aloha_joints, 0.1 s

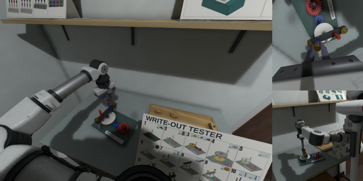R joints -89 102 79 108 75 97 99, 628 257 1061, 1 0 -100, -87 50 -1, 21. Torso joints 671. Base. Camera 255 15 1474, 77 14 -63, 17 -98 0
[-1.554, 1.780, 1.374, 1.876, 1.316, 1.685, 1.736, 0.19, 0.671, 0.000, 0.000, 0.000]

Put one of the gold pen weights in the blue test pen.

[-1.555, 1.771, 1.384, 1.885, 1.328, 1.675, 1.732, 0.14, 0.671, 0.000, 0.000, 0.000]
